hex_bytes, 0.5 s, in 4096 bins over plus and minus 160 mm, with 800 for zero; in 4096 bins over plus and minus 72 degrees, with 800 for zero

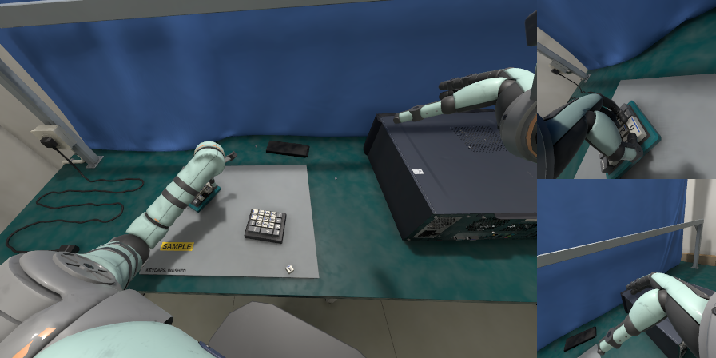R 199 155 246, -45 56 70, 83 -4 56, 81, tips 13 -10 103, 18 89 104, 3 90 105. L -243 545 430, 4 100 -3, 84 -5 -54, 13, tips 14 -21 91, 15 -56 92, 5 -37 62. Base. Camera 595, -5 77 63, 100 6 0

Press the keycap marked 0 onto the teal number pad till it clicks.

7FC7FE7F48008008000008008008008008008008008008007F47E18E7800800800F587FF7BB7F580C85C7FB800800800800800800
